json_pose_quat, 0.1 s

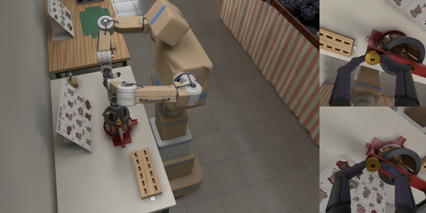R 360 -157 224, -2 0 -100, -44 90 1, 27, tips 0 -22 145, 0 22 146. L 359 73 224, -1 0 -100, 38 -92 -1, 27, tips 0 22 145, 0 -22 146. Base. Camera 419 1066 1537, -19 -61 -77, -96 28 1
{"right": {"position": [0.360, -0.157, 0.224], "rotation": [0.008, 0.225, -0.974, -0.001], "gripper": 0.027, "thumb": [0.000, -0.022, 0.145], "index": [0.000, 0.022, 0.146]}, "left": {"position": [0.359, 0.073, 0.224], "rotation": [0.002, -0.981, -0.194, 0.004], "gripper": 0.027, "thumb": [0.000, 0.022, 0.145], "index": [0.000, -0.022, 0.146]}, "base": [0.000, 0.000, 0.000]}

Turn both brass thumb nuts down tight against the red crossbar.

{"right": {"position": [0.359, -0.157, 0.224], "rotation": [0.009, 0.004, -1.000, 0.001], "gripper": 0.012, "thumb": [0.000, 0.013, 0.126], "index": [0.000, -0.029, 0.112]}, "left": {"rotation": [-0.001, -1.000, 0.027, 0.000], "gripper": 0.012, "thumb": [0.000, -0.014, 0.124], "index": [0.000, 0.028, 0.112]}}
